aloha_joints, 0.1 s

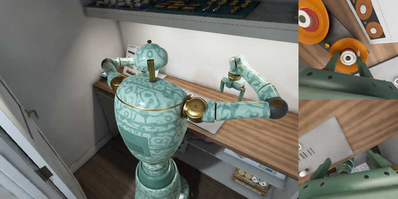R joints 127 74 -97 124 -118 130 -153, 370 -335 1087, -2 0 -100, -39 -92 1, 110. L joints 103 63 -105 99 119 -94 101, 488 363 913, -1 0 -100, 60 -80 0, 54. Torso joints 296. Base. Camera -541 -443 1772, 62 48 -63, 54 -83 -10
[1.800, 1.094, -1.838, 1.726, 2.072, -1.639, 1.762, 0.49, 2.220, 1.298, -1.694, 2.161, -2.063, 2.262, -2.664, 1.00, 0.296, 0.000, 0.000, 0.000]

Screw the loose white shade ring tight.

[1.802, 1.093, -1.839, 1.727, 2.071, -1.637, 1.781, 0.49, 2.219, 1.299, -1.694, 2.161, -2.064, 2.261, -2.664, 1.00, 0.296, 0.000, 0.000, 0.000]
